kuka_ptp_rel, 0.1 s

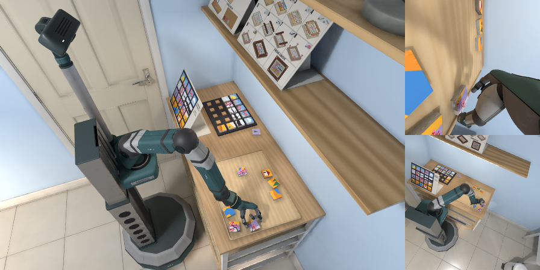R joints 43 56 107 -38 -59, 502 -436 38, 1 -71 -71, 100 1 0, 37, tips 15 11 124, 15 83 125, 7 43 74. Torso joints 677. Base. Camera 178 -784 1227, 19 62 -76, 93 -35 -6

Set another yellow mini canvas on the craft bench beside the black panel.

PTP_REL {A1 -0.01, A2 1.03, A3 -0.36, A4 -1.13, A5 -0.32}
GRIP(36.8)
